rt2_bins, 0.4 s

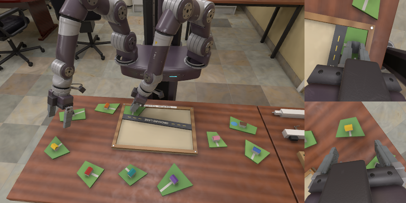R 455 -413 119, 41 -23 -88, -49 -87 0, 94. L 297 -122 42, 1 -44 -90, -100 0 -1, 20. Base. Camera 897 24 725, -69 -6 -73, -8 100 -1

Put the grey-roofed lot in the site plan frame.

0 128 128 128 128 128 128 0 128 128 128 128 128 128 155 128 128 128
